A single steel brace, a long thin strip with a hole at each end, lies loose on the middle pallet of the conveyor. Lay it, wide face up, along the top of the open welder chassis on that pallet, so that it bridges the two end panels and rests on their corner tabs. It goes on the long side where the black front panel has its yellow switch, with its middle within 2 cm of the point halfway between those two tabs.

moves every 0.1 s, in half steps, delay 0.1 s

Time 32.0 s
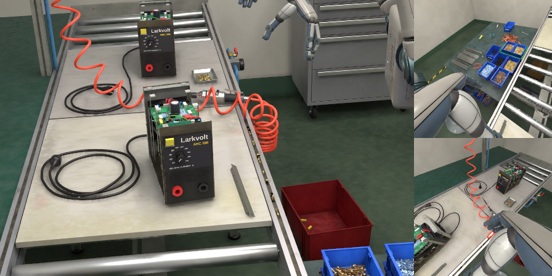C526 R529641767482581445451541577093t515490622i521603619m504605623r487605619l472601598e617616824 L543637644456588483416466542093t515510622i521397619m504395623r487394619l472398598e620599699

hold
Lm500501500
Li498500500m500515501r500508502l500502501
Li496500500m500539494r500536501l501519507
Li495500500m501557477r501558485l504543503
Lm502551466r503560464l509560482
Lm502529471r504538462l509548467
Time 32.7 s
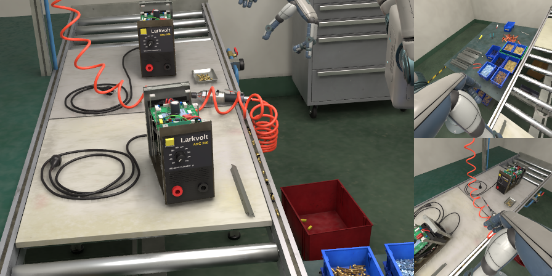C526 R529641767482581445451541577093t515490622i521603619m504605623r487605619l472601598e617616824 L543637644456588482416467542070t515510622i517397619m505452604r488453607l475442602e620599699

Lm501511484r503516472
Lm501503493l503507484
Lt500499500i500501500r500502494
L495512510t500488500i499511503l501501498
L489528527t500488500i499510503
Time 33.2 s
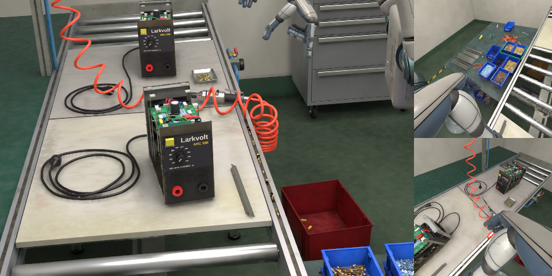C526 R529641767482581445451541577093t515490622i521603619m504605623r487605619l472601598e617616824 L543638644456588483416466542060t515507622i516400619m506463587r491469579l481467572e620599699

L480548544t500489500r500500499l501500499e499504510
L472568559t500491495i500507499e496502504
L469578565t500489487i500511489e495498491
L470582563t500491487i501513484e490496475
L472580558500504500500t501490489i501510486e483498468
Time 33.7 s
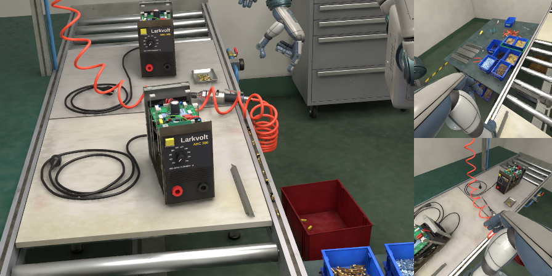C526 R529641768482581445451541577093t515490622i521603619m504605623r487605619l472601598e617616824 L535656660456588482416467542032t515488612i515418613m507463587r491469578l481468571e618600698

L473576552500510500500t502489492i502510492e478502480
L475568546498518498500t500496498i500501500r500500499e480502480
L482556534496528496500t501489497i502511496m500502497r500501496l501501497e487502485
L485548527494534495500t500496499i501505498m500501500r500500499l501500500e492502495
L488542521492536495500t501490497i502511496m500501497r500501497l501501498
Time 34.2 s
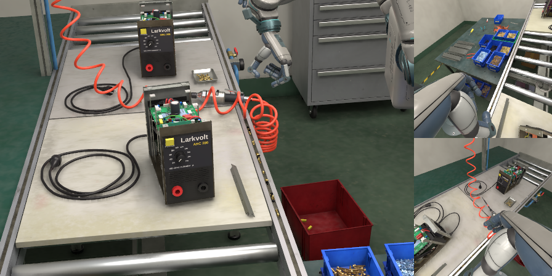C526 R528641767482581445451541577093t515490622i521603619m504605623r487605619l472601598e617616824 L529674671456589488425471560012t517475605i518430604m507465585r491469576l482468569e614600694

L488542519493538493500t500502499i499497501m500499502r500499502l500499502
L488540517495536493500t500503500
L486538515492536495500i499495502
L488538515492536495500l501500501
L491538513493536493500t500501500e493504505
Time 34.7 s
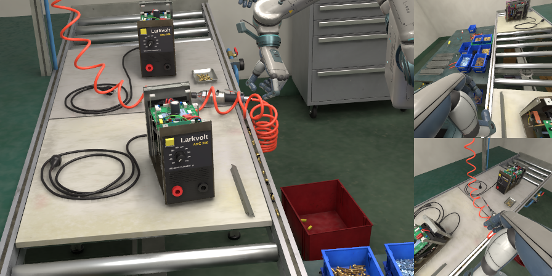C526 R529641767482581445451541577093t515490622i521603619m504605623r487605619l472601598e617616824 L526686676459591497452481586015t517476604i517428605m507464587r491468578l482468571e612601694

L489536511492536495500e493504505
L489534511492536495500e494502501
L491534509495534493500e492502497
L491534509495536493500
L491536507492536495500
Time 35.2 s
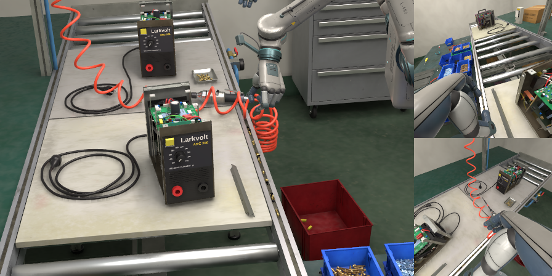C526 R529641767482581445451541577093t515490622i521603619m504605623r487605619l472601598e617616824 L523696679465593505484489598016t517477604i517428605m507464587r491468579l482468571e609602694

L489534505492536495500
L491534505492534495500
L491534505492534495500
L491534505494536495500e488506503
L492534503494536495500e487506505
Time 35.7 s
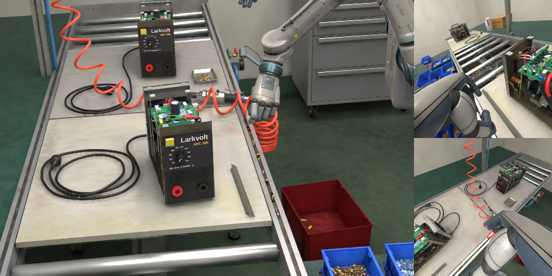C526 R529641767482581445451541577093t515490622i521603619m504605623r487605619l472601598e617616824 L521705681471595509514495599016t517477604i517428605m507464587r491468579l482468571e606604694

L492534501492536495500e485508505
L492534499493536493500e484510502
L492536499493534493500e483510504
L492536499492534495500
L492534497492536495500
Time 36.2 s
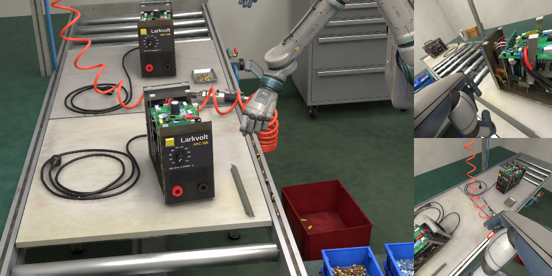C526 R529641767482581445451541577093t515490622i521603619m504605623r487605619l472601598e617616824 L519715681480597510546500589016t517477604i517428605m507464587r491468579l482468571e601606695

L492536497492536495500
L492538495492536495500
L492536495494534495500
L493538493494534495500e475520506
L493538491492536495500e471516473
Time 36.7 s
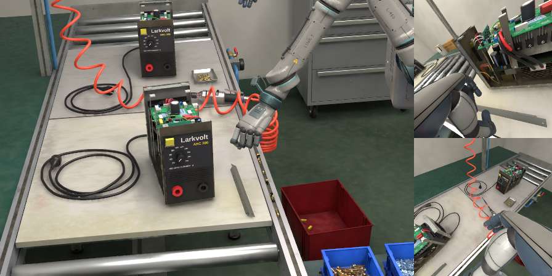C526 R529641768482581445451541577093t515490622i521603619m504605623r487605619l472601598e617616824 L517726679490599509576502565016t517477604i517428605m507464587r491468579l482468571e595611699

L493540487493536493500e466512438
L493540487492536495500e466514416
L493542485492536495500e469520412
L494544483492536495500e470526415
L494544481492536495500e474532419
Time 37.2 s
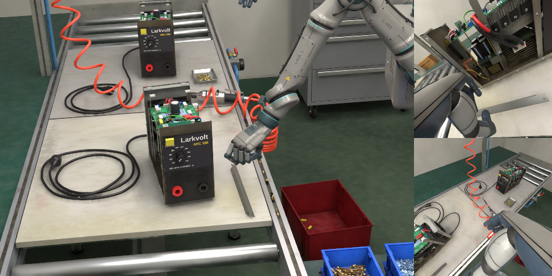C526 R529640767482581445451541577093t515490622i521603619m504605623r487605619l472601598e618616824 L516737675497600505592501539016t517477604i517428605m507464587r491468579l482468571e586617679

L496542480494532495500e479534430
L496538480496528496500e484532442
L498532482496522498500
L499522488496514500500
L499512494498508500500
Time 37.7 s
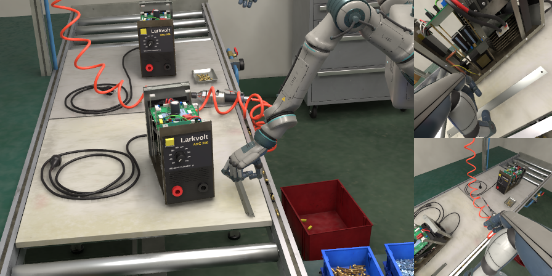C526 R529641767482581445451541577093t515490622i521603619m504605623r487605619l472601598e618616824 L515747670501600500599499516016t517477604i517428605m507464587r491468579l482468571e582624665

hold
L500502498
hold
L500500500
L496504504
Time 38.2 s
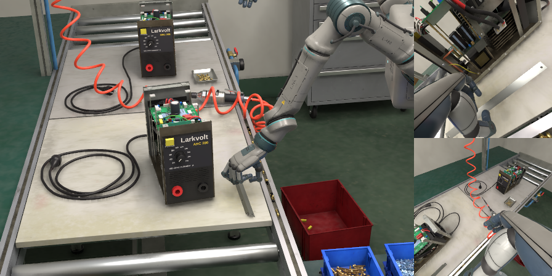C526 R529641767482581445451541577093t515490622i521603619m504605623r487605619l472601598e617616824 L515747670501600500599499514016t517477604i517428605m507464587r491468579l482468571e582625664

L491514507
L491522507
L494524503
L498526500
L498524498
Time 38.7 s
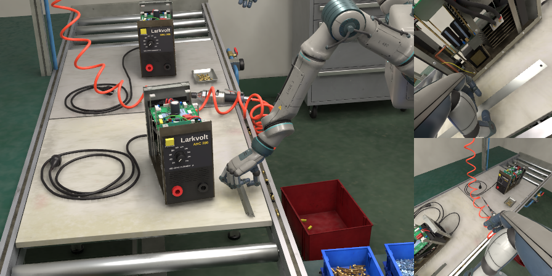C526 R529641767482581445451541577093t515490622i521603619m504605623r487605619l472601598e617616824 L513753671502600500599498515016t517477604i517428605m507464587r491468579l482468571e578630664

L500518500500500500500
hold
hold
Li500498502
Lt500499500
Lt500495500i500503502
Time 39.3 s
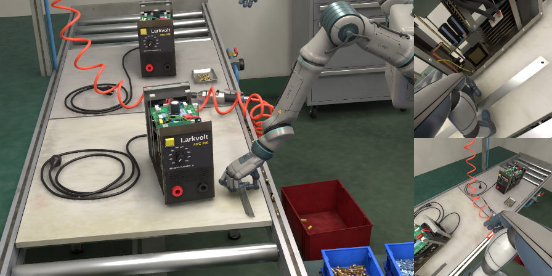C526 R529640767482581445451541577093t515490622i521603619m504605623r487605619l472601598e617616824 L513754671500600500599500515015t517477604i517429604m507464587r491468579l482468571e578631663

L508510503
L510510503t500496500i500503501
Lt500497500i500504501
hold
Lt500503500i500503501
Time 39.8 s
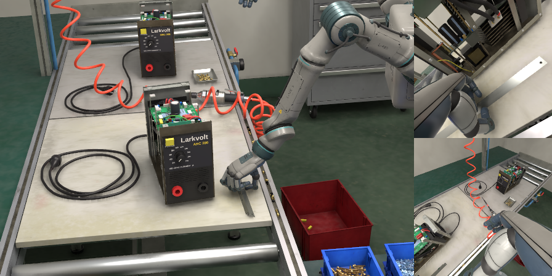C526 R529641768482581445451541577093t515490622i521603619m504605623r487605619l472601598e617616824 L514754671500600500599500515007t517471604i518433604m507464587r491468579l482468571e578631663

Li500503501
Li500503501
Li500503501
Li500503501
Li500503500
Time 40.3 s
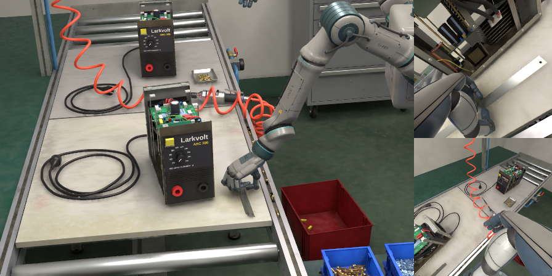C526 R529641767482581445451541577093t515490622i521603619m504605623r487605619l472601598e617616824 L514754671501600500599499515008t517474604i518438603m507464587r491468579l482468571e578631663

Li500504500
hold
Li500503501
Li500503501
Li500503500
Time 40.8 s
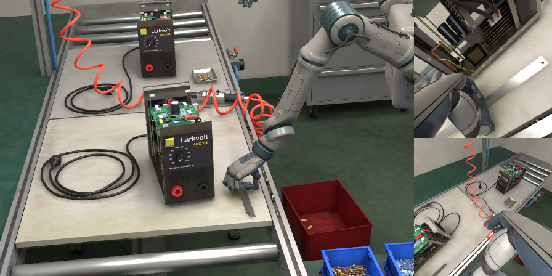C526 R529641767482581445451541577093t515490622i521603619m504605623r487605619l472601598e617616824 L514754671501600500599499515005t517474603i519443603m507464587r491468579l482468571e578631663

Lt500500501i500500501
Lt500496499i500502499m500501498r500501497l501500498
Lm500502496r500501496l501501496
Lt501496499i501503498m500502496r500501496l502501496
Lm500502496r500501496l502501496
Lm500502496r500501496l502501496
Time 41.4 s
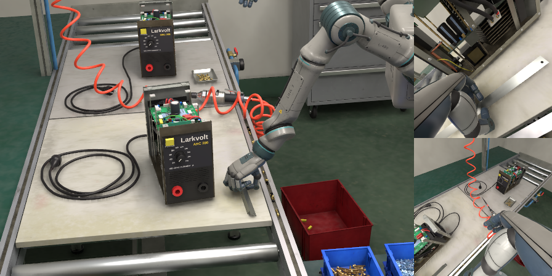C526 R529640767482581445451541577093t515490622i521603619m504605623r487605619l472601598e617616824 L514754671501600500599499515002t518471604i519442603m507466583r492469575l483469566e578631663

Lt500498499m500502496r500501496l501501496
Lm500501496r500501496l501500497
Lm500501496r500501496l501500498
L500502500
L500494500m500500497r500501496l500500498
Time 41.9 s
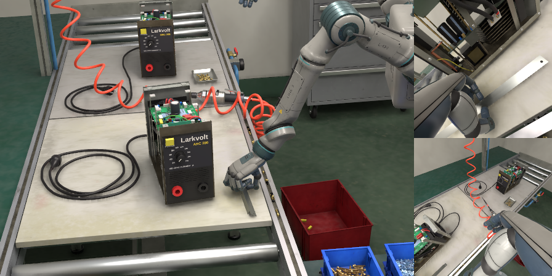C526 R529640767482581445451541577093t515490622i521603619m504605623r487605619l472601598e618616824 L514754671501600500599499515001t518471604i520442603m507468577r492471570l484470561e578631663

L500484500
L500476500i500504499m500500498r500500497l500499499
L502466500t499497499i500505499m500500498r500500497
L502460500
L500468500t500497498r500499498
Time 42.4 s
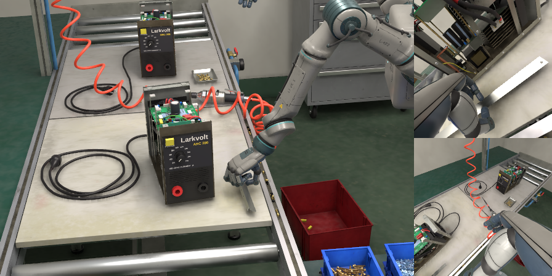C526 R529640767482581445451541577093t515490622i521603619m504605623r487605619l472601598e617616824 L515748671502600500599498515000t518471605i519443604m507468574r492471567l483469559e581625666

L498484500
hold
hold
L500496500
L502476500
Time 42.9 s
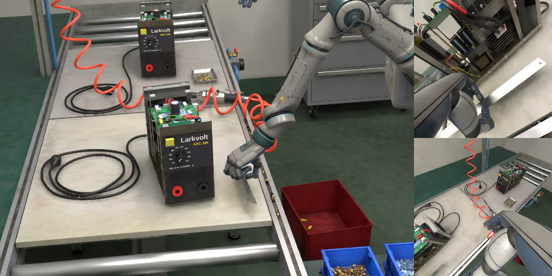C526 R528641767482581445451541577093t515490622i521603619m504605623r487605619l472601598e617616824 L514745671502600500599498515000t518470605i519443604m507468573r492471566l483469559e582623667

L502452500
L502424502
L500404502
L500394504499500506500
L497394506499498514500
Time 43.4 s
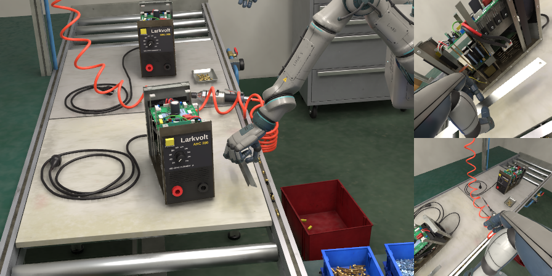C526 R529641767482581445451541577093t515490622i521603619m504605623r487605619l472601598e617616824 L514727671501600500599499515000t518470605i519443604m507468573r492471566l483469559e594610676

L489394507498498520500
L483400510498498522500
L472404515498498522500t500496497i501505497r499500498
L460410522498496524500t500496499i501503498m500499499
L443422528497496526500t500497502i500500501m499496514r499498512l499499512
